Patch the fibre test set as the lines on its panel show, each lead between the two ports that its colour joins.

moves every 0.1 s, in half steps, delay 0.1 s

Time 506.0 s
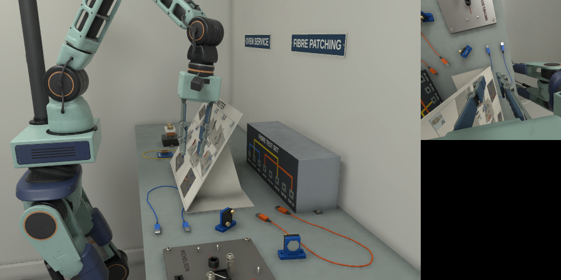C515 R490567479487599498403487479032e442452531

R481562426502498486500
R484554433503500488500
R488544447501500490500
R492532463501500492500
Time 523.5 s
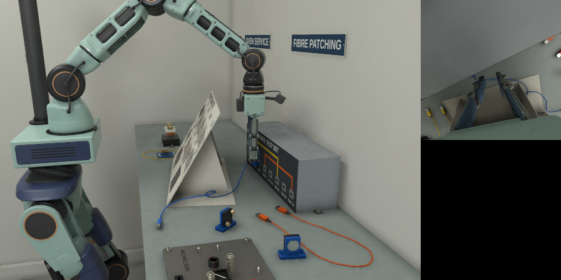C515 R535585533500600500497500400032e462470551

R480472400500536500500
R479474402498536500500
R479476402498538500500
R475480404500538502500
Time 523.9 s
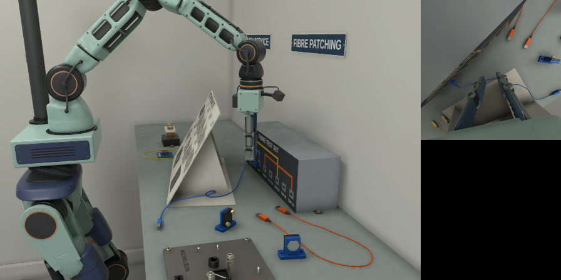C515 R531579511501600500469500405032e460466544

R469486409500536502500
R466490413500536500500
R461494422500536500500
R453498427498536500500
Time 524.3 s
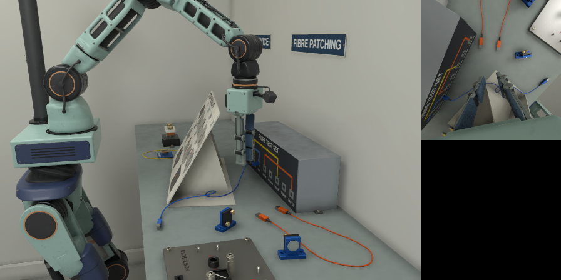C515 R524576492500600501444501417032e460465536

R446504434498538500500
R439512443500538500500
R432520449500536500500
R423526457500536502500e489492493
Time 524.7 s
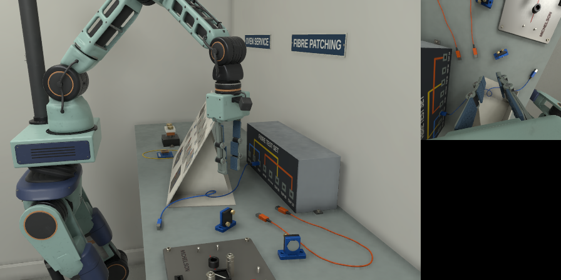C515 R511578478501600500423501437032e458463531

R417528463500536502500
R414530468498536500500
R410530470498538500500
R410530474500538500500
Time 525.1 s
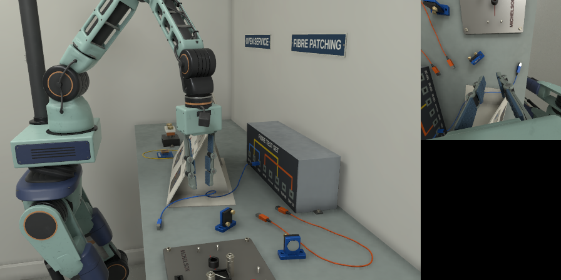C515 R493584470501600500408500460032e455461529

R414528474500536502500
R423522475500534502500
R435518477500532502500
R450512484500526500500
